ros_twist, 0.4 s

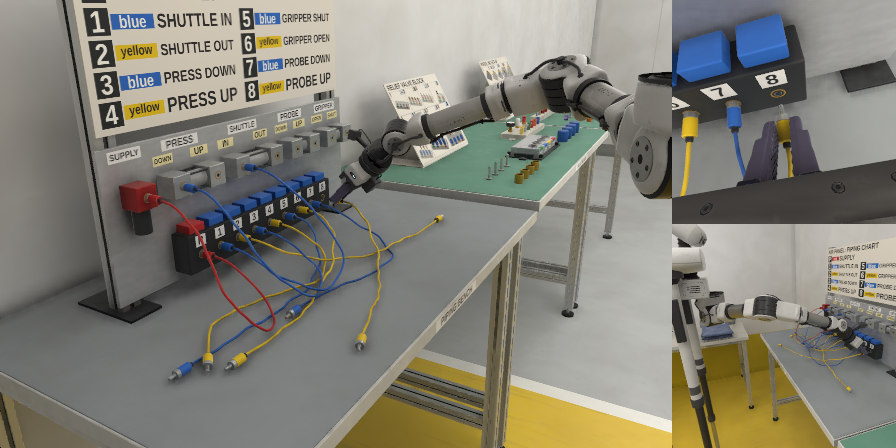R 943 -263 84, 71 -1 -71, -1 -100 0, 14. Base. Camera 231 880 488, 50 -80 -33, -85 -53 -3

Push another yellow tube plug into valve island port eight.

twist: {linear: {x: 0.004, y: -0.001, z: 0.001}, angular: {x: 0.00, y: 0.00, z: 0.00}}
gripper: {position: 0.000}
cmd_vel: {linear: {x: 0.000, y: 0.000}, angular: {z: 0.000}}
